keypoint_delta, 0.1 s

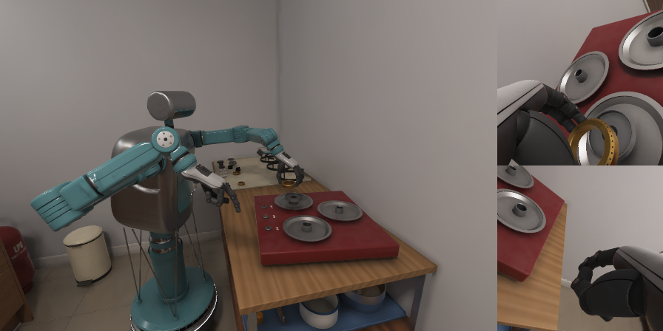R -109 297 572, 0 100 0, 97 0 -24, 0, tips 32 78 95, 29 110 121, 5 40 64. L 160 378 965, -1 100 0, -88 -1 47, 62, tips 15 -8 124, 21 -85 125, 4 -85 125. Base. Camera 529, -1 29 96, 100 5 0

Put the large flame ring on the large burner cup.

R500500500500500500500500500t500500500i500500500m500500500 L513503476515501493489499506t500485499i500510499m500506499 B500500500
